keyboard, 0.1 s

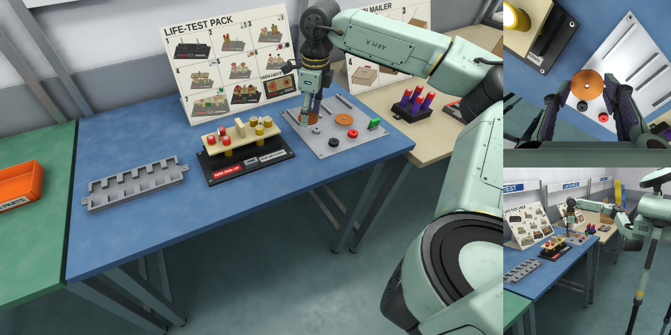R 139 439 595, 1 100 0, 46 -1 89, 56. Base. Camera 517, -4 74 67, 100 5 0

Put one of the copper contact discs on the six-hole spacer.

> a15 r13 s5 q4 x6
